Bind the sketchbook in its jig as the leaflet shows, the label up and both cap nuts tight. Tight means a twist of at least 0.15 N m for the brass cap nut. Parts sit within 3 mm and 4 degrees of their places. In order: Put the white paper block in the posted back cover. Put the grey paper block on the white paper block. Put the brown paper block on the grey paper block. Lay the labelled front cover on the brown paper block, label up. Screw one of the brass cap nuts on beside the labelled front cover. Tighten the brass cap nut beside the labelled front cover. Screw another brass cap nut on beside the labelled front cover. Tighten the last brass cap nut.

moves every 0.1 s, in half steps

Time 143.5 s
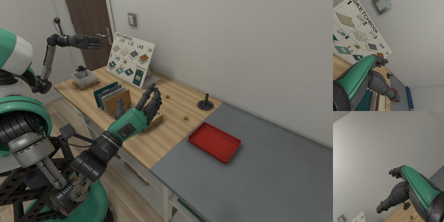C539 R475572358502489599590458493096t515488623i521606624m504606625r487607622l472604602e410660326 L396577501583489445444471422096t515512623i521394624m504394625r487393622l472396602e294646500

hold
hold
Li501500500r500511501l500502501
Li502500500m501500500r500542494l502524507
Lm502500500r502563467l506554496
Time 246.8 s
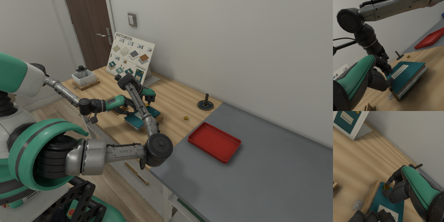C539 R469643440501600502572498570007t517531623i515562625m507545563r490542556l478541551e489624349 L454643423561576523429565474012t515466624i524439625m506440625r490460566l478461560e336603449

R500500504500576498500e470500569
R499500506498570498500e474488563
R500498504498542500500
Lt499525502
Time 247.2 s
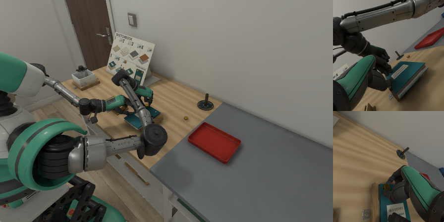C539 R469643441502600501593498537007t514532623i515562625m507545563r490542556l478541551e484623360 L454643423561576523429565474012t515466624i524439625m506440625r490460566l478461560e336603449

R502500502500502500500
hold
Rt504523492i504477491
R502498502498498502500t501507498i501493498 Lt499525503
R502498500t500499500i500501500e507486495
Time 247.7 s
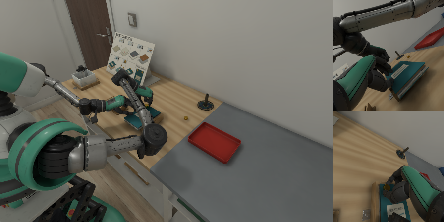C539 R469643441502600501593498538008t514531624i515563625m507545563r490542556l478541551e484623360 L454643423561576523429565474012t515466623i524439625m506440625r490460566l478461560e335603449

R504498498500496504500t500499500i500501500e511480491
R504498498500496504500t500499500i500501500e509484489 Lt499524503
R502500498t500499500i500502500 Lt498523503
R502502500498498500500t500497500i500503500 Lt498523504
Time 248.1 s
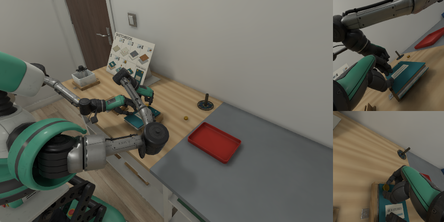C539 R469642440500600501592500540011t514529624i515565625m507545563r490542556l478541551e486620358 L454643424561576523429565474012t515466623i524439625m506440625r490460566l478461560e335603449

Lt499522504
Rt500497500m500499504r500498502l500499502
Rt501498500m500499507r500498506l501498505 Lt499522503
Ri500501500m500499507l500499504 Lt499523503
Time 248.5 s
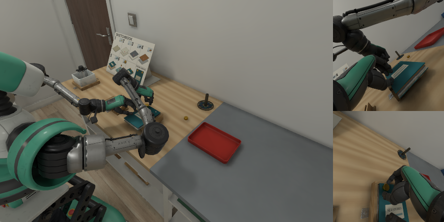C539 R469643440500600500591500540015t514525624i515568625m507543567r490541559l478540553e486620358 L454643423561576523429565474011t515465624i524439625m506440625r490460566l478461560e335603449

Rm499500505
Rm499500504r500500502l500500502
Rr500500502
Rm500500502r500500502 Lt498524502
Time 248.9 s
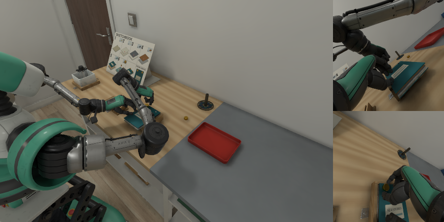C539 R469643440500600500591500540016t515525624i515569625m506543573r490540563l478540557e486620358 L454643423561576523429565474011t515465624i524439625m506440625r490460566l478461560e335603449

R502500502500492500500r500500502l500500502e509484491
R502500502500460502500r500500502e525476463
R502500502500426502500r500500502
R502502500500410502500l501500501 Lt498524503
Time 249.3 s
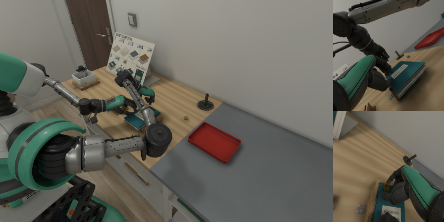C539 R469643440500600499582500557016t515525624i515569625m506543574r490540565l478540559e490617352 L454643423561576522429565474011t515465623i524439625m506440625r490460566l478461560e335603449

R504500500502408500500
R504500500502408500500l501499501 Lt498525503
R502502500500406502500
R502500502500406502500
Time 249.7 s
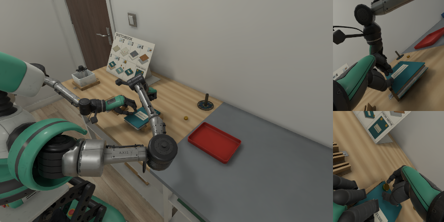C539 R469643440501600499519501598016t515525624i515569625m506543574r490540566l479539560e493616339 L454643423561576523429565474011t515465623i524439625m506440625r490460566l478461560e335603449

R502500502502416502500
R504502502506450503500
R504504502506482503500 Lt499525503
R504502502504498502500 Lt499524503
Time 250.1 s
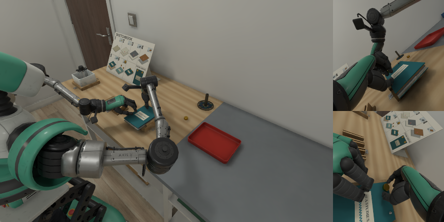C539 R469643440500600502480498598016t515525624i515569625m506543574r490540566l479539560e494617337 L454643423561576523429565474011t515465623i524439625m506440625r490460566l478461560e335603449

hold
hold
R502502502500500500500t500499500
Rt500503500i500496500
hold
